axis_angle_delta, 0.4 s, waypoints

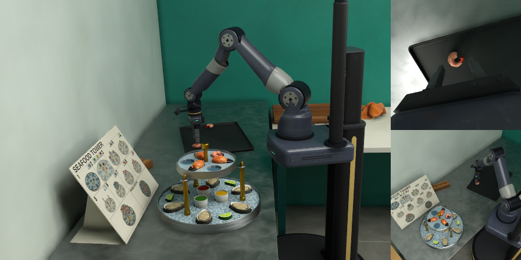R 470 -275 53, 0 1 -100, 7 -100 -1, 59. Base. Camera 588 1719 761, -6 -95 -32, -99 8 -7

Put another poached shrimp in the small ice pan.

position: 0.0 -0.2 -2.0; rotation: -0.47 -0.06 -0.88 0.7
base: 0.0 0.0 0.0
